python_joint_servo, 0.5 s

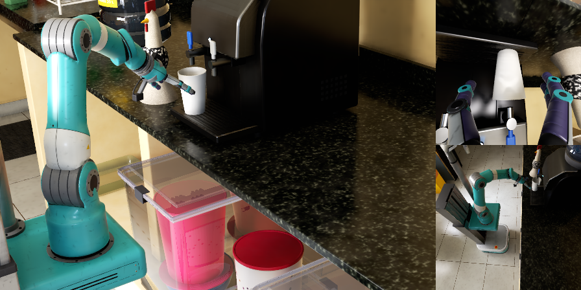R joints -43 7 110 141 -29 158, 455 268 127, 71 23 -67, -31 95 0, 104, tips 0 -60 122, 10 58 123, -10 59 123. Torso joints 497. Camera -349 -1365 758, 45 80 -41, 86 -51 -6
arm.servo_j([-0.743, 0.128, 1.915, 2.455, -0.508, 2.762])
arm.gripper.move(0.104)
arm.move_thumb(0.000, -0.060, 0.122)
arm.move_index(0.010, 0.058, 0.123)
arm.move_middle(-0.010, 0.059, 0.123)
torso.move(0.497)

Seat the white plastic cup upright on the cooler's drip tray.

arm.servo_j([-0.797, -0.003, 1.986, 2.530, -0.602, 2.761])
arm.gripper.move(0.103)
arm.move_index(0.010, 0.058, 0.124)
